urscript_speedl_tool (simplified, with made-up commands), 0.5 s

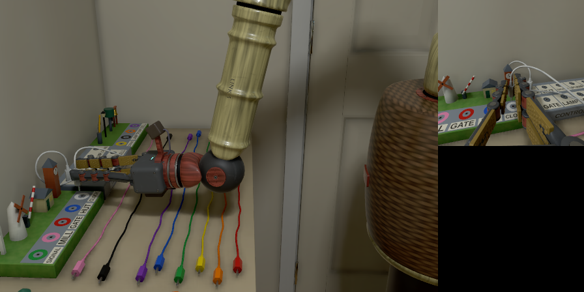R -267 351 768, -97 11 23, 23 -1 97, 13. Base. Camera 433, 0 36 93, 100 1 0

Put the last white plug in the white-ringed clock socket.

speedl(in_tool([-0.004, 0.004, -0.003, 0.00, 0.00, 0.00]), a=5)
rq_move(254)
set_base([0.000, 0.000, 0.000])
